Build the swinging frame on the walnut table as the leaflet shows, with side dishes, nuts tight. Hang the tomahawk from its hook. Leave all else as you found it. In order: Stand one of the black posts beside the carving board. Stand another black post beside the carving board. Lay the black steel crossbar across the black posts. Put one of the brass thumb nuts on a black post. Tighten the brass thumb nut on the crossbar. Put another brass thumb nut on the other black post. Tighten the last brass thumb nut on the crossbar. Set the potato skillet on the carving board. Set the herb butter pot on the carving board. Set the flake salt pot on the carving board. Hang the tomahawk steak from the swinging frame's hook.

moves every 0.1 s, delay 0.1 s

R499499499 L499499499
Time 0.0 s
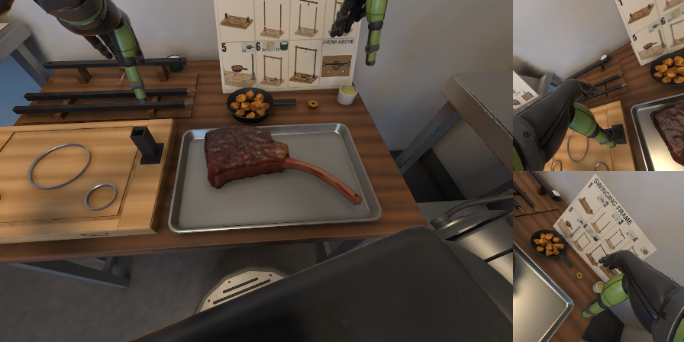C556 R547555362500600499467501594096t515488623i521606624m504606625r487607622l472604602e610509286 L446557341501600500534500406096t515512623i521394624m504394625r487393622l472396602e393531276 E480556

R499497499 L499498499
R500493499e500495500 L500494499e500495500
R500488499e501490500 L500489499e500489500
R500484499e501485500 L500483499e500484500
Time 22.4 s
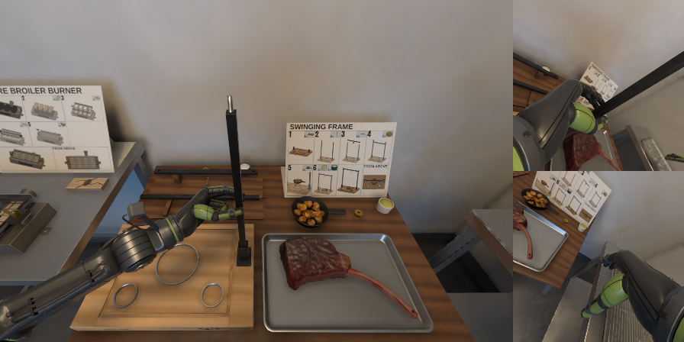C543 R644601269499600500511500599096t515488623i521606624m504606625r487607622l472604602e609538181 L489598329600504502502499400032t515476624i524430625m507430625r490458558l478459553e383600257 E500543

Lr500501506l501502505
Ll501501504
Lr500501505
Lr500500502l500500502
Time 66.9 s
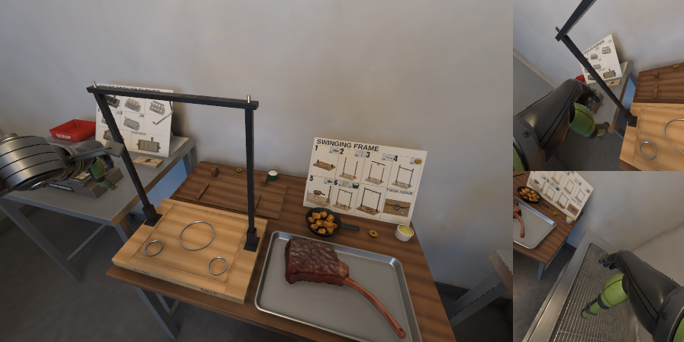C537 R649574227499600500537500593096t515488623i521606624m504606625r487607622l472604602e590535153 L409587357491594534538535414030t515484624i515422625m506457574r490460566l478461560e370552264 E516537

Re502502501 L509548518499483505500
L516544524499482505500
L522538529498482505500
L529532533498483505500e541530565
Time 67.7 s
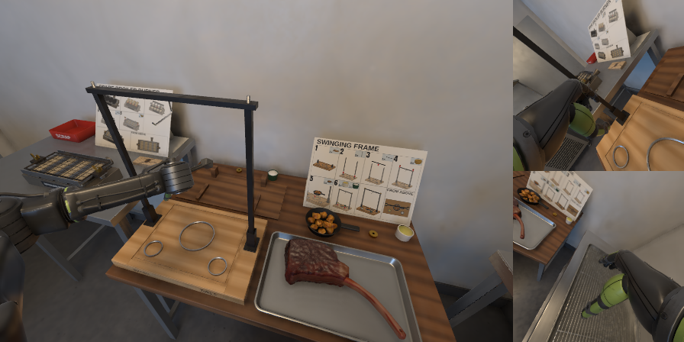C537 R649573227499600500537500593096t515488623i521606624m504606625r487607622l472604602e590536152 L428615382470594517568534435031t515484624i515422625m506457574r490459566l478461560e399573310 E516537

L514510545494499494500
L506505529496501495500
hold
hold
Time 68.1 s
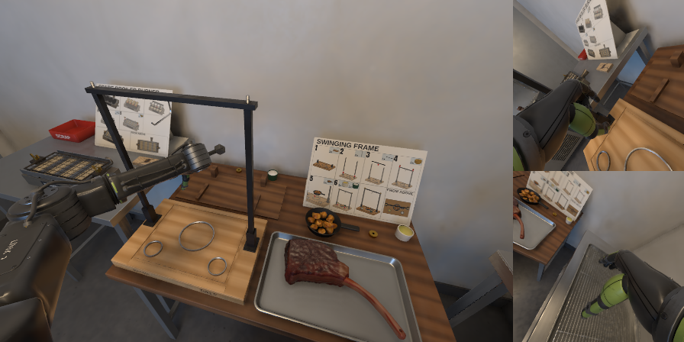C537 R649573227499600500537501593096t515488623i521606624m504606625r487607622l472604602e590536152 L432618394475596511570526434031t515484624i515422625m506457574r490459566l478461560e409574316 E516537

hold
hold
hold
L500500501
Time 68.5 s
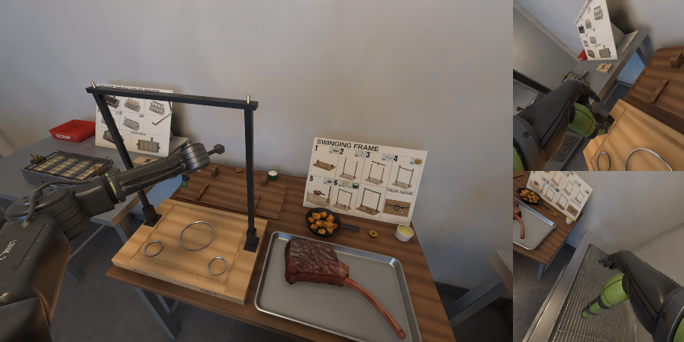C537 R649573227499600500537500593096t515488623i521606624m504606625r487607622l472604602e590536152 L432618394476596512570526434031t515484624i515422625m506457574r490459566l478461560e408574316 E516537

R500500500
hold
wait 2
R499500500 L499501500
R499505500e501508500 L499506500e500503501
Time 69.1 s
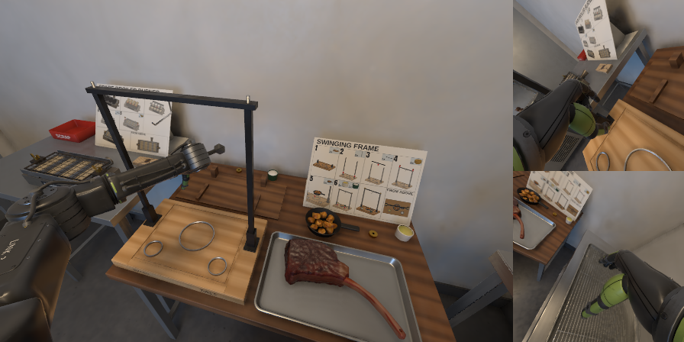C537 R650574227499600500537500593096t515488623i521606624m504606625r487607622l472604602e590536152 L432618394476596512570526434031t515484624i515422625m506457574r490459566l478461560e409574316 E516537

R499513500e501516500 L500514500e500510501
R499520499e500520500 L499520499e500518500
R499524499e500520500 L499523499e500522500
R499522499e500520500 L499522500e500521500
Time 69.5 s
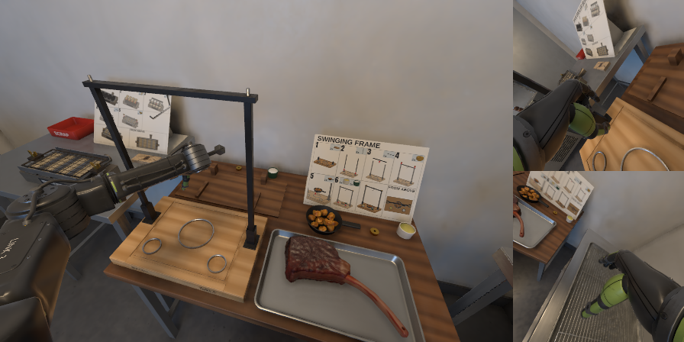C537 R649575227499600500537500593096t515488623i521606624m504606625r487607622l472604602e590538152 L432619394476596512570526434031t515484624i515422625m506457574r490459566l478461560e409575316 E516537

R500519500e500520500 L500520500e500520500
R500518500e500520500 L500518500e500520500
R499519500e500520500 L500519500e500520500
R499518500e500520500 L499519500e500520500
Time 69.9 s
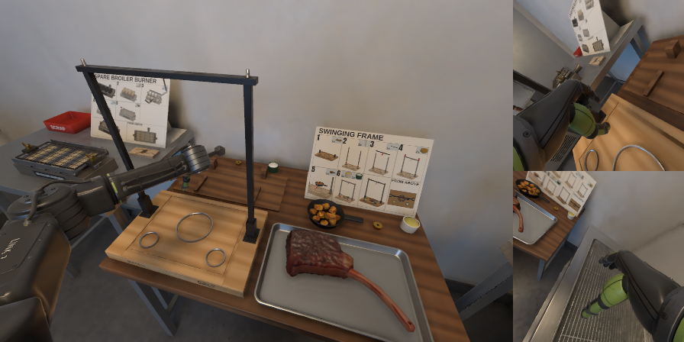C537 R650575227499600500537500593096t515488623i521606624m504606625r487607622l472604602e590538152 L432620394476596512570526434031t515484624i515422625m506457574r490459566l478461560e409575316 E516537

R499519500e500520500 L499520500e500520500
R500519500e500520500 L499520500e500520500
R500519500e500520500 L499519500e500520500
R500518500e500519500 L500518500e500519500
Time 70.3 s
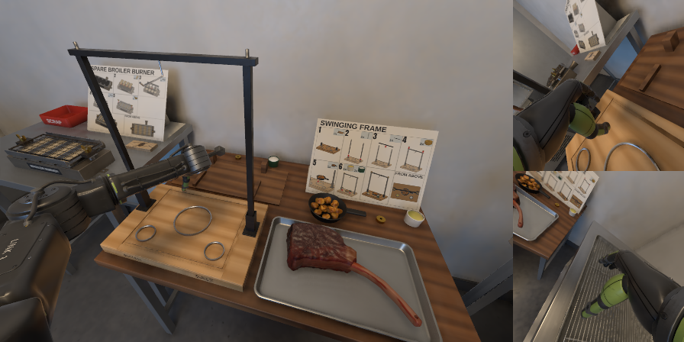C537 R650575227499600500537500593096t515488623i521606624m504606625r487607622l472604602e591538152 L432620394476596512570526434031t515484624i515422625m506457574r490459566l478461560e409575316 E516537

R499514500e500518501 L500515500e500517500
R499507500e500513501 L500508500e500512501
L499502500
hold
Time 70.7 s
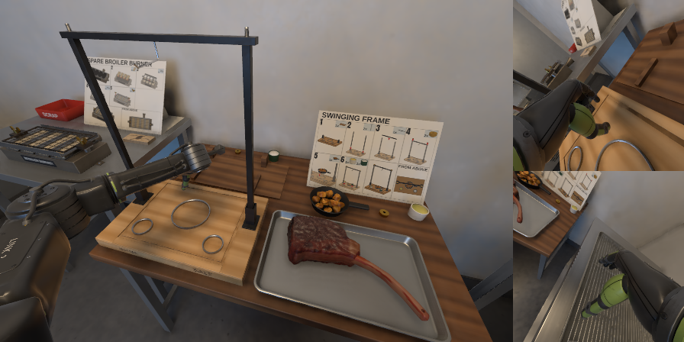C537 R650573227499600500537500593096t515488623i521606624m504606625r487607622l472604602e591536152 L432618394476596512570526434031t515484624i515422625m506457574r490459566l478461560e408573316 E516537

hold
hold
hold
B503502496
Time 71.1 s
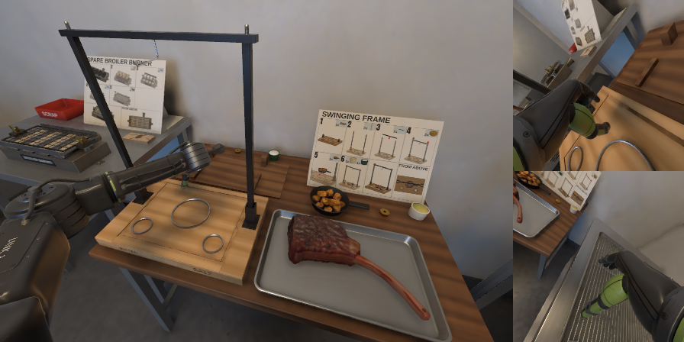C537 R650573227499600500537500593096t515488623i521606624m504606625r487607622l472604602e591536152 L432618394476596512570526434031t515484624i515422625m506457574r490459566l478461560e408573316 E516537

B513508487
B525515474
B537521463
B546526454
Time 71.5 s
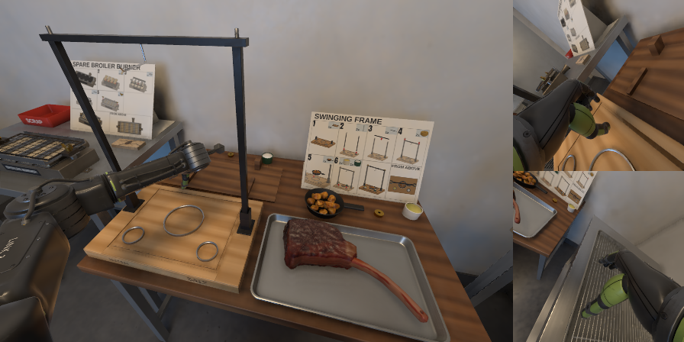C537 R649573228499600500537500593096t515488623i521606624m504606625r487607622l472604602e590536154 L432617395476596512570526434031t515484624i515422625m506457574r490459566l478461560e408573318 E516537

B552529448
B554529446
B552528448
B547525453
